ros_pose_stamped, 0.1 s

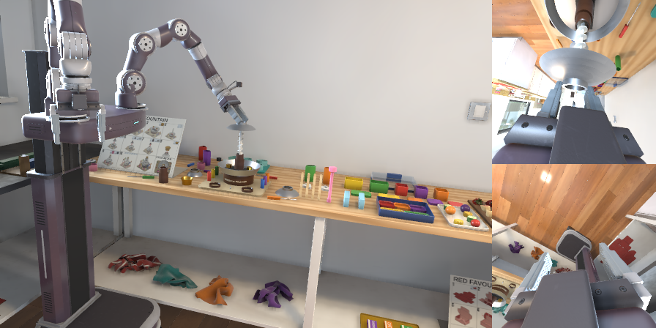R 277 -408 1136, 0 0 -100, -71 -70 0, 94. L 481 410 1103, 69 -17 -71, 25 97 1, 45. Base. Camera 922 -1208 1337, -24 94 -25, 96 26 6
right_pose: {position: {x: 0.2769, y: -0.4078, z: 1.1355}, orientation: {x: -0.922, y: 0.388, z: 0.001, w: 0.002}}
right_gripper: {position: 0.0940}
left_pose: {position: {x: 0.4810, y: 0.4100, z: 1.1028}, orientation: {x: 0.120, y: 0.916, z: -0.045, w: 0.380}}
left_gripper: {position: 0.0450}
base: {forward: 0.0000, left: 0.0000, turn_left: 0.000}

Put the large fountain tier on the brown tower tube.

right_pose: {position: {x: 0.2770, y: -0.4079, z: 1.1362}, orientation: {x: -0.922, y: 0.388, z: 0.000, w: 0.002}}
left_pose: {position: {x: 0.4801, y: 0.4088, z: 1.0889}, orientation: {x: 0.120, y: 0.916, z: -0.045, w: 0.380}}
left_gripper: {position: 0.0368}
base: {forward: 0.0000, left: 0.0001, turn_left: 0.000}
